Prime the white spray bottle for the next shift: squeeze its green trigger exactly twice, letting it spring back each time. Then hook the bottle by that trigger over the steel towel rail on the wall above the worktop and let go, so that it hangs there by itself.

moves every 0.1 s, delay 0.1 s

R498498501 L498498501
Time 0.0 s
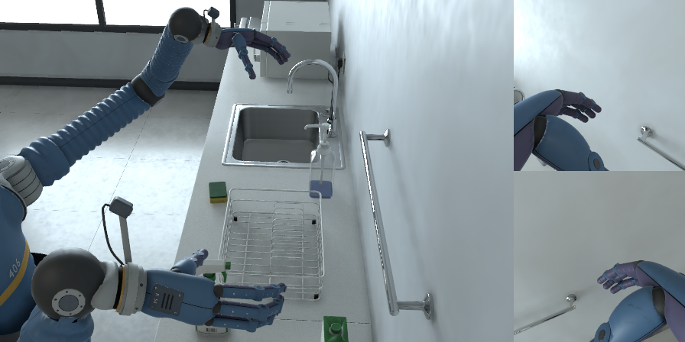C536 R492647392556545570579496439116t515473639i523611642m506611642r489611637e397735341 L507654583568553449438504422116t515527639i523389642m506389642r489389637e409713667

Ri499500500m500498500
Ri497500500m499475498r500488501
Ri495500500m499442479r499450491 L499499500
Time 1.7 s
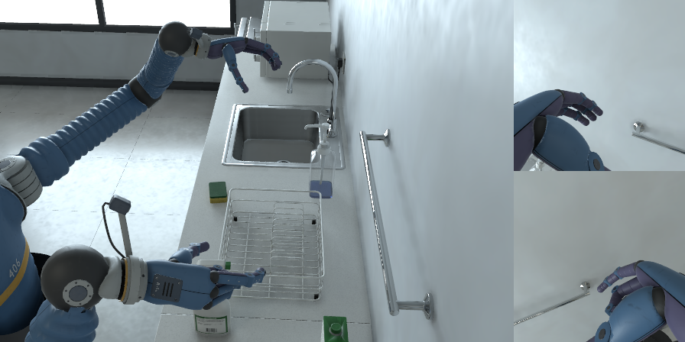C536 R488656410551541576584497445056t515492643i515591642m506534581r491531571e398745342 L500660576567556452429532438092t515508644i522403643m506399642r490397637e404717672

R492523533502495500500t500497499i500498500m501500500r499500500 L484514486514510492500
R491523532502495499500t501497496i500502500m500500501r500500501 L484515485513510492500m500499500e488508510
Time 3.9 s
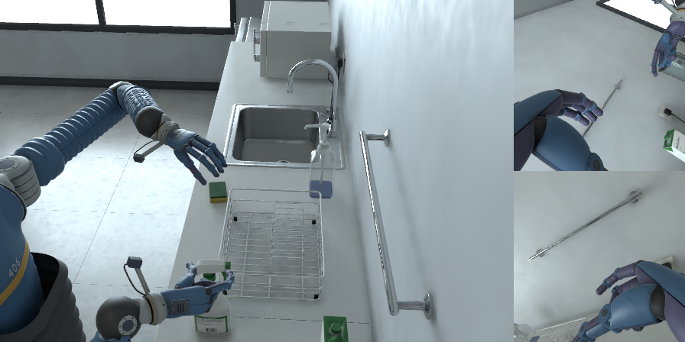C536 R472728472528527592596498471051t515495642i515588642m506534581r491532571e387803356 L468717543564567464466568565106t515519641i523398643m506398642r490397637e382732687

R494535519502497499500 L485536484514512495500
R494534520 L485537484514513495500
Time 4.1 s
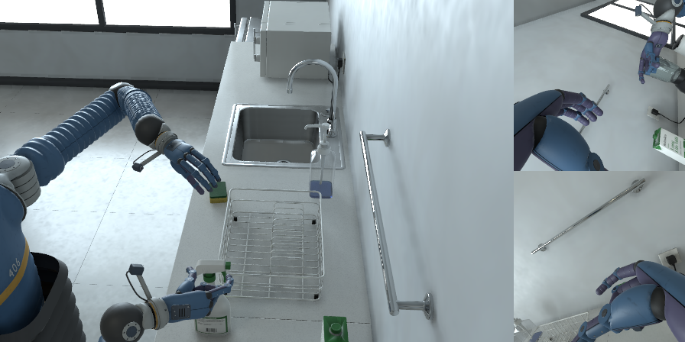C536 R471736476526525593596498473051t515495642i515588642m506534581r491532571e384809359 L465725540564568465474562574106t515519641i523398643m506398642r490397637e383733686

R494535519501498500500 L484539483514513495500
R494535519501497500500 L484540484513512495500
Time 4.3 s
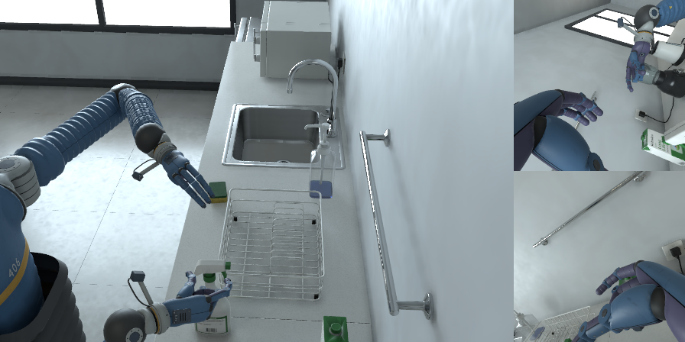C536 R470743481525524594597498475051t515495642i515588642m506534581r491532571e381814361 L462733537564569466484555582106t515519641i523398643m506398642r490397637e384734686

R495535518502497499500 L484541484513512495500e510503496
R495535517502497499500 L484542484513513495500e511502494
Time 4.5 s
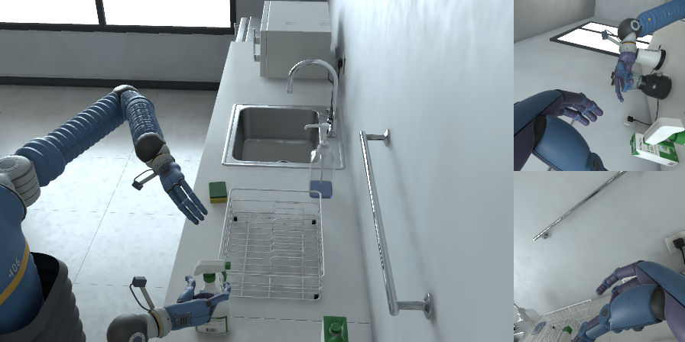C536 R469751485523523594597498477051t515495642i515588642m506534581r491532571e378819364 L459742533564570467493547588106t515519641i523398643m506398642r490397637e386734685

R495533515 L484543483513513495500e514502493
R495530514501498500500 L485543484513513495500e516505490
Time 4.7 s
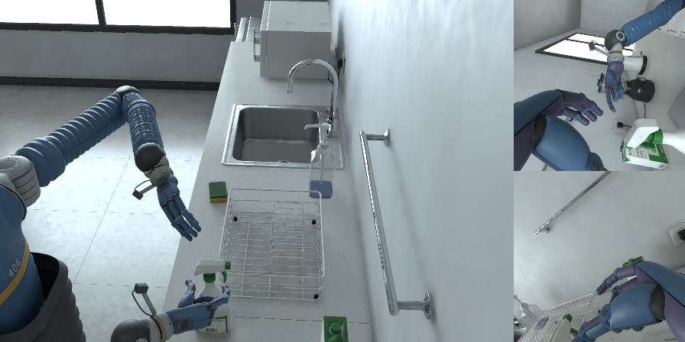C536 R468759489521522595598497479051t515495642i515588642m506534581r491532571e374824366 L455752530563570468504539592106t515519641i523398643m506398642r490397637e388735684

R496525512e486517511 L485544484514512496500
R497519508501499499500 L485544484514512496500
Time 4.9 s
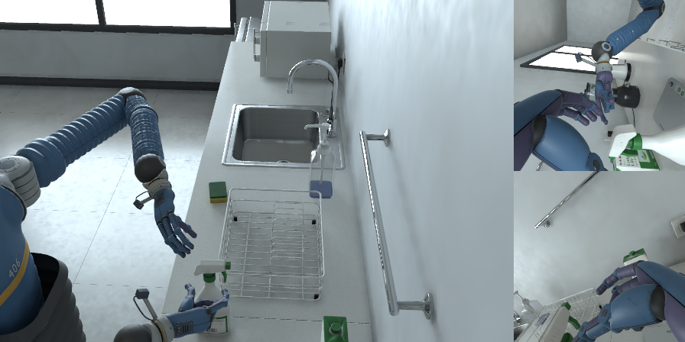C536 R467765492520521596598498480051t515495642i515588642m506534581r491532571e371827368 L453761527563571469514529595106t515519641i523398643m506398642r490397637e392736682

R497517506501499500500 L485546485513513496500
R498509504 L485543485512512496500e521506487
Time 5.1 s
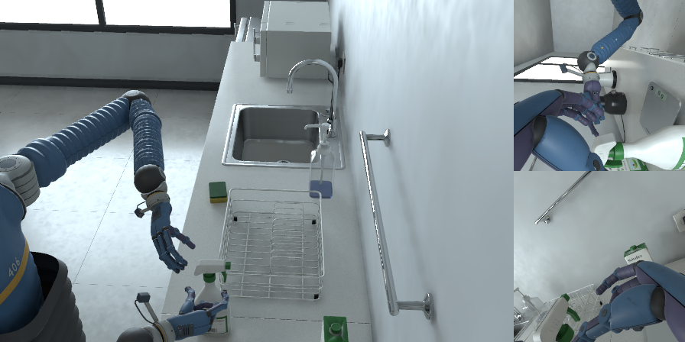C536 R467769494520521596598497480051t515495642i515588642m506534581r491532571e369830370 L450771524562572470523519595106t515519641i523398643m506398642r490397637e396739679

R498504502 L487538487511511497500
R498501500 L489532489510509498500
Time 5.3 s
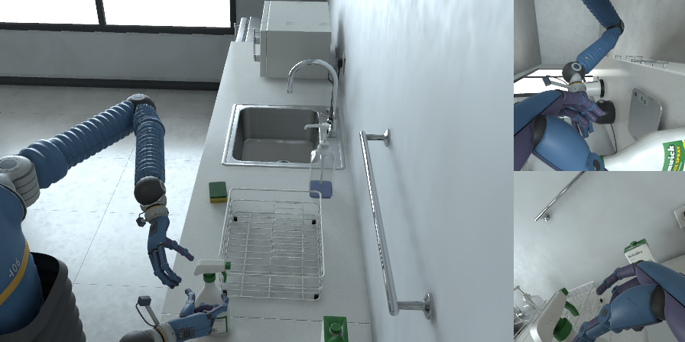C536 R467771495519520596598498481051t515495642i515588642m506534581r491532571e368831370 L447781521562573471532510594106t515519641i523398643m506398642r490397637e400739676

L492524492508506499500
L494516494505504499500
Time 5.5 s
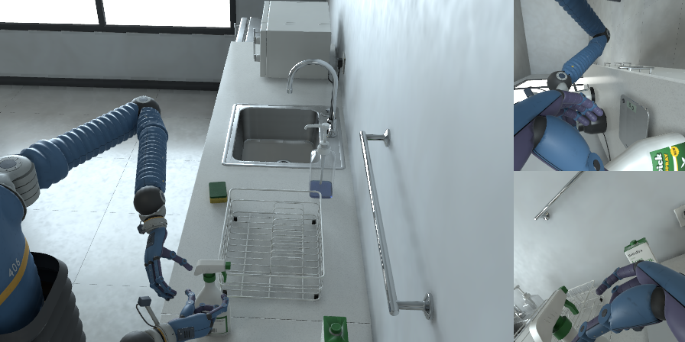C536 R467771495519521596598497481051t515495642i515588642m506534581r491532571e368831370 L445787519561574472538504593106t515519641i523398643m506398642r490397637e404740674

L496508496503503499500
hold
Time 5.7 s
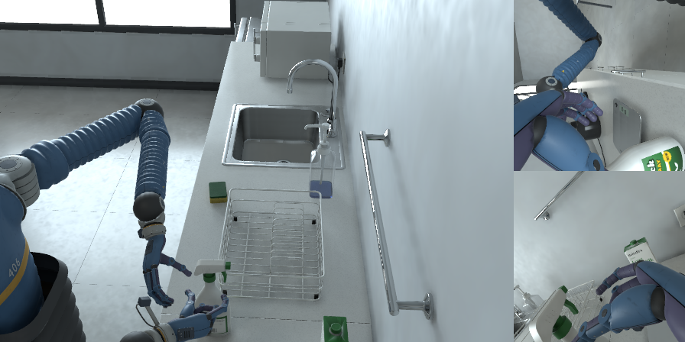C536 R467771495519521596598498481051t515495642i515588642m506534581r491532571e368831370 L444790518561574473540500592106t515519641i523398643m506398642r490397637e405741673

hold
hold
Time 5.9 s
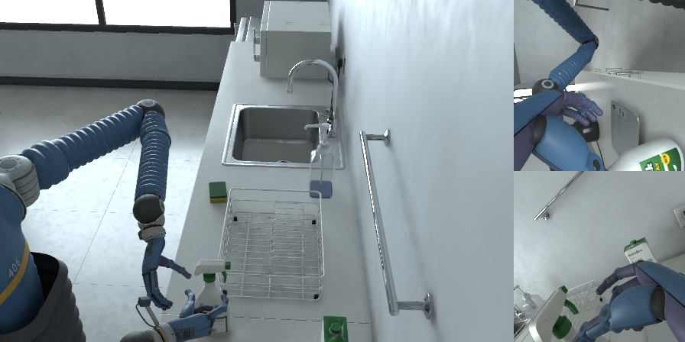C536 R467771495519521596598497481051t515495642i515588642m506534581r491532571e368831370 L444791518561574473541500591106t515519641i523398643m506398642r490397637e405741673

hold
hold
R498497499 L498497499
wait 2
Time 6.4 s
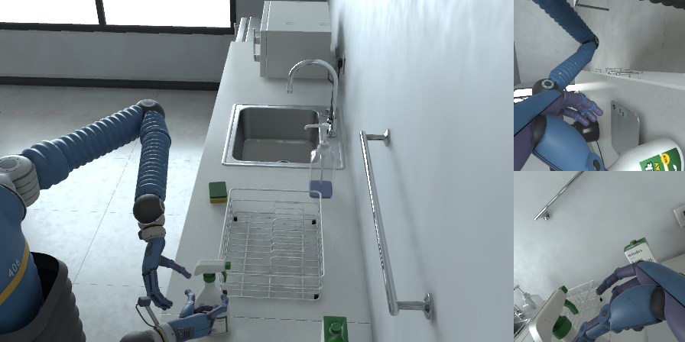C536 R467771495519521596598498481051t515495642i515588642m506534581r491532571e368830370 L444790518561574473541500591106t515519641i523398643m506398642r490397637e405741673

hold
R500501507 L507506497498497497500t500497500i500501500m500502500r500502500
